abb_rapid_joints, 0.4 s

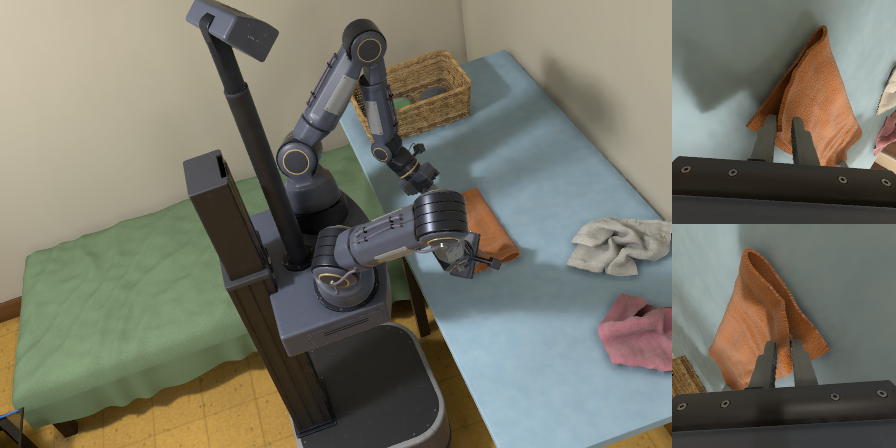R joints 30 41 18 135 -27 -16 45, 395 -131 829, 42 49 -76, -50 -58 -64, 16. L joints -17 46 -24 137 -43 -38 86, 389 92 828, 44 -47 -77, 53 -56 64, 16. Torso joints 516. Base. Camera 19 -1312 2201, 4 73 -68, 94 -25 -22
T_ROB_R: MoveAbsJ [29.8,41.1,17.7,134.5,-26.6,-16.2,44.5], vmax, fine, tool0;
T_ROB_R: g_MoveTo 16.0;
T_ROB_L: MoveAbsJ [-17.1,46.2,-23.6,137.0,-43.4,-38.0,85.7], vmax, fine, tool0;
T_ROB_L: g_MoveTo 16.0;
Set_torso [515.8];
Set_base [0.0,0.0,0.0];

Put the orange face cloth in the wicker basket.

T_ROB_R: MoveAbsJ [37.3,34.5,23.7,137.6,-29.9,-11.1,46.7], vmax, fine, tool0;
T_ROB_L: MoveAbsJ [-15.5,38.0,-24.1,141.0,-48.9,-33.8,87.4], vmax, fine, tool0;
Set_base [-0.1,-0.2,0.0];
